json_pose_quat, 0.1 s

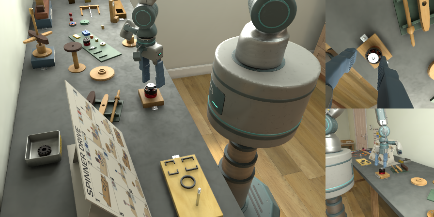R 390 -116 87, -1 0 -100, 65 -76 -1, 54. Base. Camera 501 797 704, -14 -76 -64, -99 17 2
{"arm": {"position": [0.390, -0.116, 0.087], "rotation": [0.003, -0.937, -0.348, 0.002], "gripper": 0.054}, "base": [0.000, 0.000, 0.000]}

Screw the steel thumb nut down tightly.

{"arm": {"position": [0.390, -0.116, 0.137], "rotation": [0.003, -0.938, -0.346, 0.003], "gripper": 0.070}}
